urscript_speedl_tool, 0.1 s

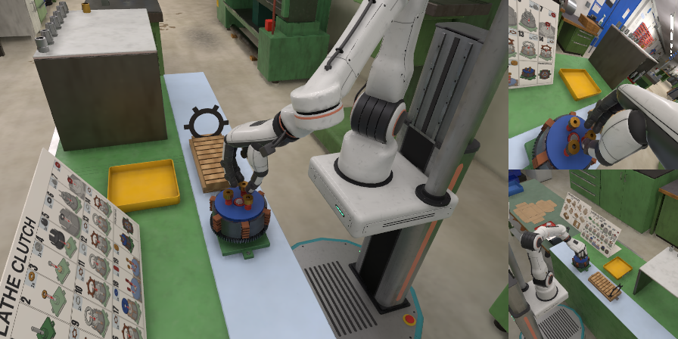R -6 518 662, -6 100 5, -75 -8 66, 19, tips 21 46 176, 34 86 178, 9 88 178, -14 57 94, -30 55 85. Base. Camera 1498, 2 59 81, 100 -4 0

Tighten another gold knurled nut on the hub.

speedl(in_tool([-0.003, -0.006, 0.007, 0.03, -0.09, 1.18]), a=5)
rq_move(221)
set_thumb([0.008, 0.013, -0.010])
set_index([0.000, 0.000, 0.000])
set_middle([0.000, 0.000, 0.000])
set_ring([0.000, 0.000, -0.010])
set_little([0.004, 0.000, -0.011])
set_base([0.000, 0.000, 0.00])
